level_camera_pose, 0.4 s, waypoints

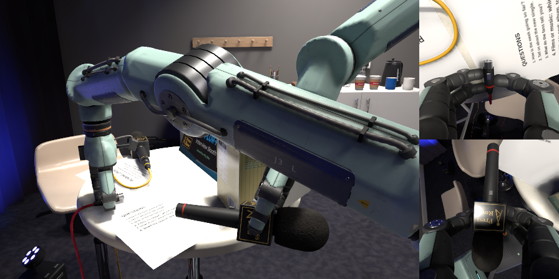R 79 286 463, -41 87 -27, 24 39 89, 51, tips 0 -37 176, 15 37 178, -15 37 178. L -251 379 686, 1 100 0, 41 -1 -91, 13, tips 0 18 158, 15 -17 159, -15 -16 159. Camera 1296, 0 31 95, 100 2 0
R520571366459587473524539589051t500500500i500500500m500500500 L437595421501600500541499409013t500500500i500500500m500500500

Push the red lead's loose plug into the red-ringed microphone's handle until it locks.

R520571366458587473524539589037t500531490i500475493m500475493 L437594421501600500541499409001t500482490i500515493m500514493
